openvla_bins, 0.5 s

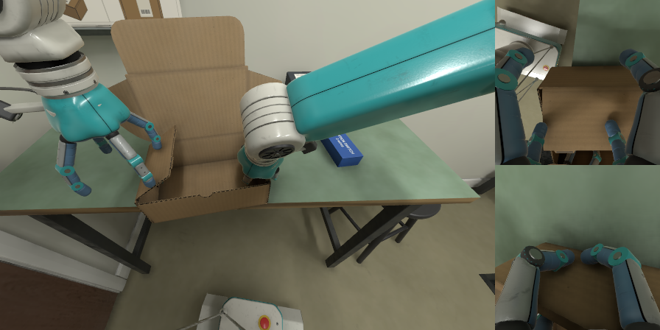R 22 7 419, -3 26 97, -58 79 -23, 12, tips 0 -14 120, 14 0 120, 0 11 119, -11 0 119. L -203 -4 300, -1 68 74, -82 -43 39, 112, tips 0 62 123, 64 0 123, 0 -64 123, -59 0 124. Base. Head 8 48. Camera 1143, 0 -67 -74

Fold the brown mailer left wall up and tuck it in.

128 128 128 128 128 128 0 128 128 128 128 128 128 128 128 128 128 128 128 138 128 144 128 128 128 71 128 102 125 93 128 125 128 163 125 163 128 124 128 128 128 128 128
